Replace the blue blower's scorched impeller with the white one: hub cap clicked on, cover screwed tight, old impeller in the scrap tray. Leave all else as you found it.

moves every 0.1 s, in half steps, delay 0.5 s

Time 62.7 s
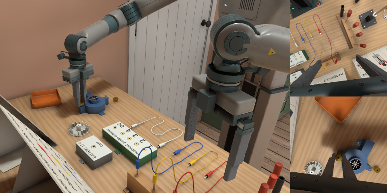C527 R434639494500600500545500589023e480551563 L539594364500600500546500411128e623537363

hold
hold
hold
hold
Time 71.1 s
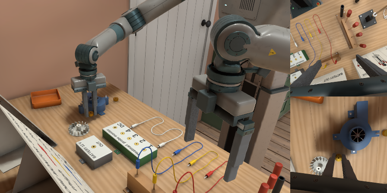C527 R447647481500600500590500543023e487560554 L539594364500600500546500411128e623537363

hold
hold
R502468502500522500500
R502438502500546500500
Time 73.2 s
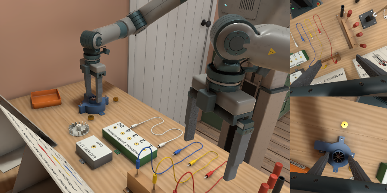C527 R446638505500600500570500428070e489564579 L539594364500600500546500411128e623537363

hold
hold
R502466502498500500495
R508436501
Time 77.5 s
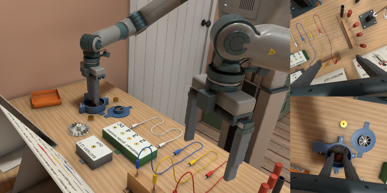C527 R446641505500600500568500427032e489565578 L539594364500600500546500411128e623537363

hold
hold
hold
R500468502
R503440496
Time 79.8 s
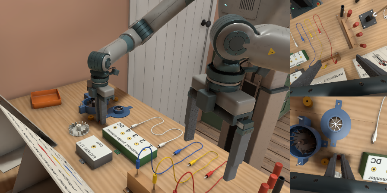C527 R459650476500600500568500427030e495570553 L539594364500600500546500411128e623537363

R500444502e481480509
R500422502e475474511
R499420506498500502500
R489428526487500512500
R474436552477500523494
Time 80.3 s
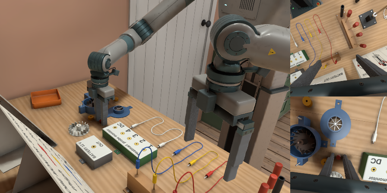C527 R459650476500600500568500427032e495570553 L539594364500600500546500411128e623537363

R465452575468500532500
R459464588464500537500
R457476592463500539500
R455486592463500539500
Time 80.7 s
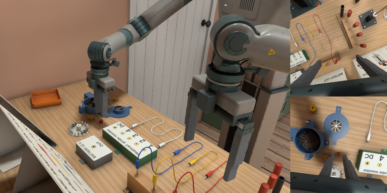C527 R459639477499600500568500427032e492567555 L539594364500600500546500411128e623537363

R457502590463500539500
R460516584464500537500
R473532560473498528500
R486544534
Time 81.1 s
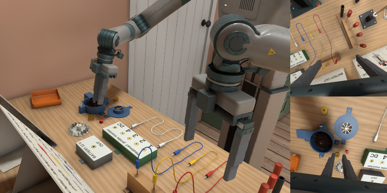C527 R452630490478596481568500426026e493569584 L539594364500600500546500411128e623537363

R496552513
R501556504
R500548500
R502536502
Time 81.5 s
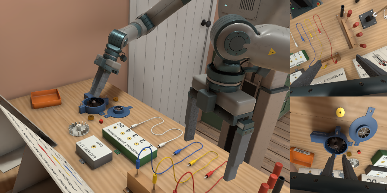C527 R446632502462585465568500426026e500570603 L539594364500600500546500411128e623537363

R502520502
R502508504500502500474
hold
hold
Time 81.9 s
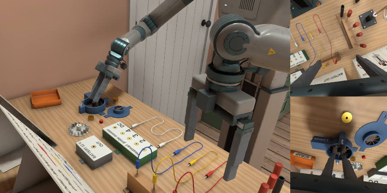C527 R445640504458582461568500427026e506573609 L538594364500600500546500411128e623537363

hold
hold
hold
R500470502e486484504
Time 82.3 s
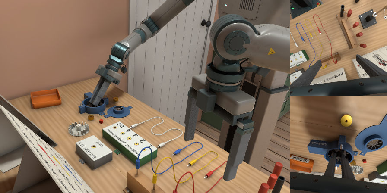C527 R445644504458582461568500427017e507575608 L539594364500600500546500411128e623537363

R500442502
R500418502
R494416503
R463432509
R425454516
R398478521
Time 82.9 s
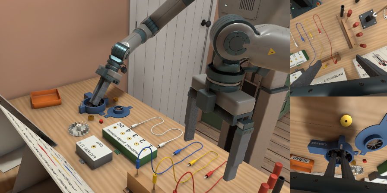C527 R445642504458582461568500426017e506573609 L538594364500600500546500411128e623537363

R386492523
R382500525
R383504527
R383506527500500502500
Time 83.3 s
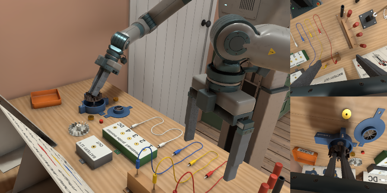C527 R442630505458582461568500426017e502568610 L539594364500600500546500411128e623537363

R383508527
R382512525
R382516525
R384522525
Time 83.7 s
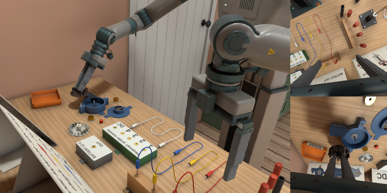C527 R423629509459582461568499427017e496563606 L538594364500600500546500411128e623537363

R392524524
R426520518
R461510511
hold
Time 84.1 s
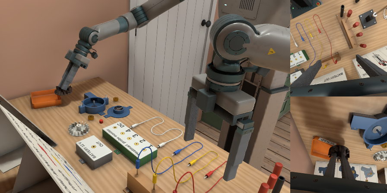C527 R406630512458582461568500427017e492561601 L539594364500600500546500411128e623537363

hold
hold
hold
hold
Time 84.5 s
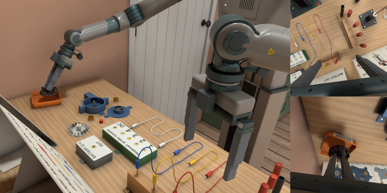C527 R388635516458582461568499427017e486558587 L538594364500600500546500411128e623537363

R502498500
R502498500
hold
hold
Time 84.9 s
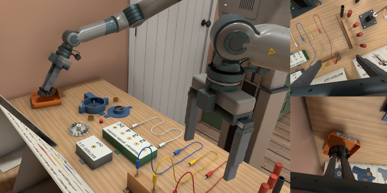C527 R387635516458582461568500427017e486558586 L539594364500600500546500411128e623537363

R498512496
R495528495
R495542495
R498546498
R500540500
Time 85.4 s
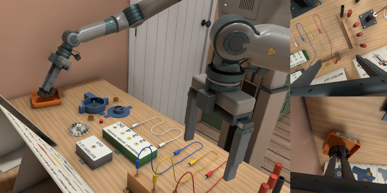C527 R387635516458582461568500427017e486558586 L538594364500600500546500411128e623537363

R502530504
hold
R502506504500500500510
hold
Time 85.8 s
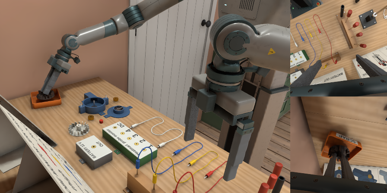C527 R386641515458582461568500427017e486559580 L538594364500600500546500411128e623537363

hold
hold
hold
hold
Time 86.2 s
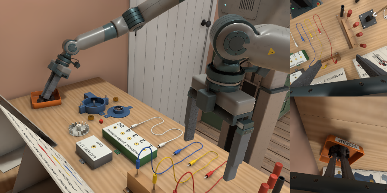C527 R386645515458582461568500427017e486560578 L538594364500600500546500411128e623537363

hold
R504496501
hold
R504496503
R504496503
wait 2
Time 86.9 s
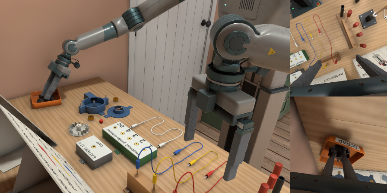C527 R385645515458582461568500427027e486560577 L539594364500600500546500411128e623537363

hold
R502468502
R508442497
R531434472503500496500e490478534
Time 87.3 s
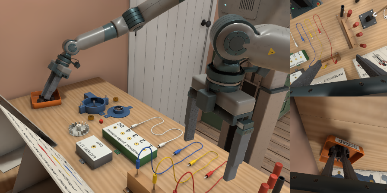C527 R386645515458582461568500427027e486560578 L539594364500600500546500411128e623537363

R561448442507500491500
R584468419512500486500
R595484407514500486500
R599492405514500484500
R598496403514500484500
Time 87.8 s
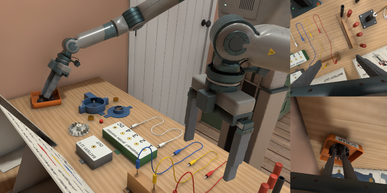C527 R386640515458582461568500427027e486559583 L538594364500600500546500411128e623537363

R597498405512500484500
R599502405514500484500
R597504407514500486500
R599506405514500486500e504500409
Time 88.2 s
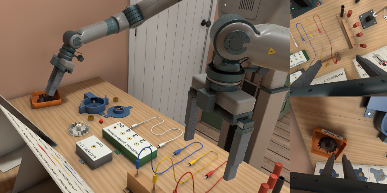C527 R399635502464587467568500427027e485558580 L539594364500600500546500411128e623537363

R597510405514500484500
R597512405512500484500
R595520407512500484500
R590526416512498486500
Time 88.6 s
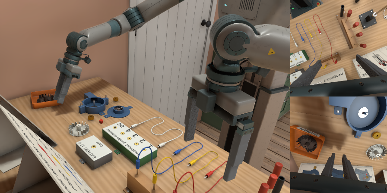C527 R414635486471592474568500426027e486560569 L539594364500600500546500411128e623537363

R565524439511498491500
R536516469
R513508490502500498500
hold
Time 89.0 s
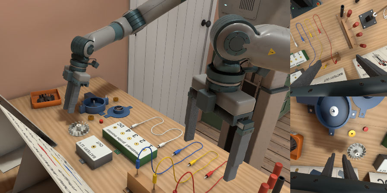C527 R430637470479596481568500426027e487560554 L539594364500600500546500411128e623537363

hold
hold
hold
hold
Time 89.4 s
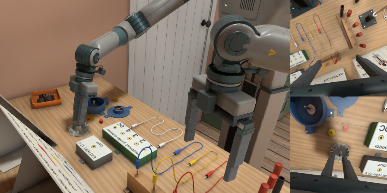C527 R439641460484598486568501427027e490561544 L539594363500600500546500411128e623537363

hold
R501498504
hold
hold
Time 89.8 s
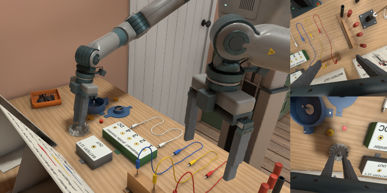C527 R440642460485598486568500427027e490561544 L538594364500600500546500411128e623537363

R501498504
hold
hold
R500512502
R498522502
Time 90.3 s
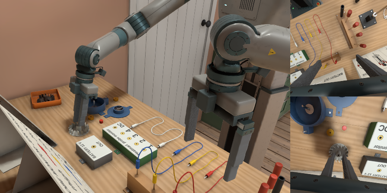C527 R440642460485598486568500427027e490561544 L539594364500600500546500411128e623537363

R498528502
R498522502
hold
R502504502
hold
R502500502500500500473
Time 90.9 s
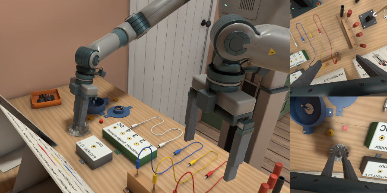C527 R439644460485598486568500427027e491562543 L539594364500600500546500411128e623537363

hold
R502498502
hold
hold
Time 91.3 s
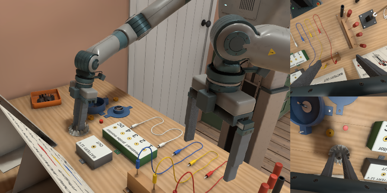C527 R439646460485598486568500427027e492562542 L539594364500600500546500411128e623537363

hold
R501472504
R501446504
R500422502
R503416510e475472521
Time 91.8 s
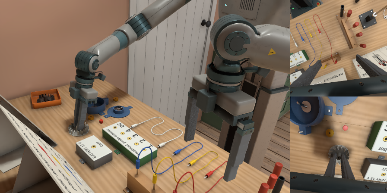C527 R439647460485598486568500427016e492562542 L539594364500600500546500411128e623537363

R508424545e471480558
R513436585
R518456621
R520470639
R521482645
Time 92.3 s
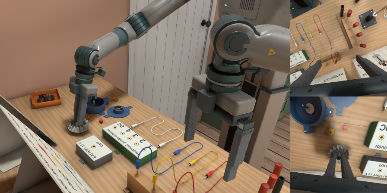C527 R439639460484598486568500427016e489560545 L539594364500600500546500411128e623537363

R521494647
R520510643
R519522635
R517530597
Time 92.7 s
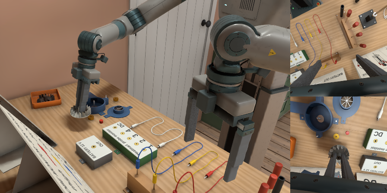C527 R441629470484598486568501427016e486559558 L539594363500600500546500411128e623537363

R509530553
R505528520
R501524506
R500516502
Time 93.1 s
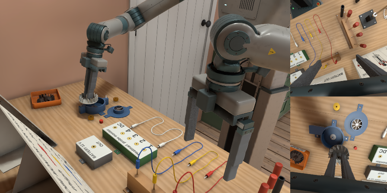C527 R444628496484598486568500427016e488560587 L539594364500600500546500411128e623537363

hold
hold
hold
R502498502
